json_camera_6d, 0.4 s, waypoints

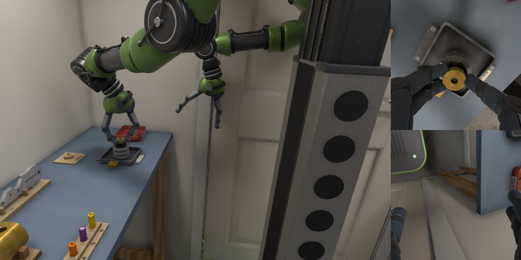R 11 -48 892, -39 85 36, -92 -39 -5, 126, tips 0 -75 146, 12 74 147, -12 74 147. L -234 26 791, -6 93 36, 93 -8 37, 20, tips 0 19 145, 12 -18 147, -12 -18 146. Base. Camera 385, 4 -93 -36
{"right": {"position": [0.011, -0.048, 0.892], "rotation": [-0.096, 0.352, -0.931, -0.918, -0.393, -0.054], "gripper": 0.126, "thumb": [0.000, -0.075, 0.146], "index": [0.012, 0.074, 0.147], "middle": [-0.012, 0.074, 0.147]}, "left": {"position": [-0.234, 0.026, 0.791], "rotation": [-0.372, -0.351, 0.859, 0.926, -0.084, 0.367], "gripper": 0.020, "thumb": [0.000, 0.019, 0.145], "index": [0.012, -0.018, 0.147], "middle": [-0.012, -0.018, 0.146]}, "base": [0.000, 0.000, 0.000]}

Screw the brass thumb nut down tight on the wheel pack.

{"right": {"position": [0.011, -0.048, 0.892], "rotation": [-0.096, 0.352, -0.931, -0.918, -0.393, -0.054], "gripper": 0.126, "thumb": [0.000, -0.075, 0.146], "index": [0.012, 0.074, 0.147], "middle": [-0.012, 0.074, 0.147]}, "left": {"position": [-0.233, 0.026, 0.790], "rotation": [0.619, -0.255, 0.743, 0.784, 0.256, -0.565], "gripper": 0.005, "thumb": [0.000, 0.002, 0.138], "index": [0.012, -0.004, 0.141], "middle": [-0.012, -0.005, 0.141]}, "base": [0.000, 0.000, 0.000]}
